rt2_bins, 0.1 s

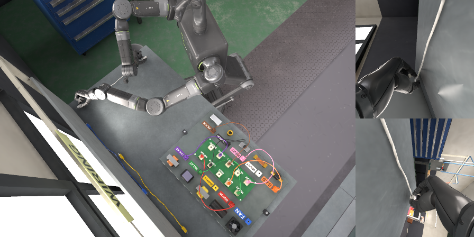R 342 -168 22, -75 -25 -62, 32 -95 0, 0, tips 15 36 124, 16 59 125, 7 44 66, -9 40 58, -21 39 53. L 784 11 21, 73 30 -62, -39 92 0, 1, tips 15 -35 124, 16 -59 125, 7 -44 66, -10 -41 58, -21 -40 52. Base. Camera 402 676 1169, -10 -32 -94, -94 34 -1

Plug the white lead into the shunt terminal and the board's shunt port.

0 129 129 145 129 128 129 254 128 128 128 128 128 128 128 128 127 127 129 127 128 129 127 126 128 145 128 129 128 255 128 128 128 128 128 128 128 128 127 128 128 128 128 128 128 128 128 128
